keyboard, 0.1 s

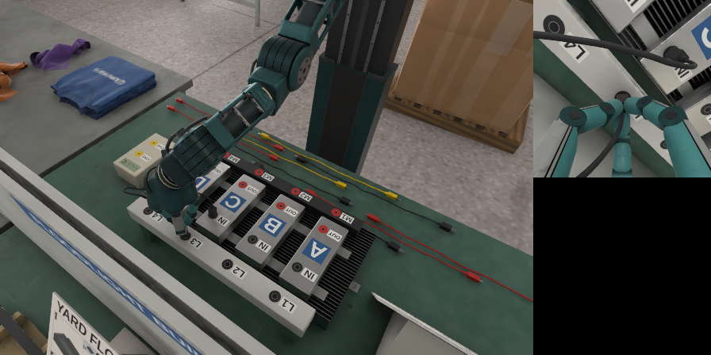R -167 599 408, 0 100 1, 97 0 -26, 2, tips 0 -8 153, 10 6 154, -7 4 151. Base. Camera 769, 2 74 67, 100 -3 0

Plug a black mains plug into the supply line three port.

> f4 z40
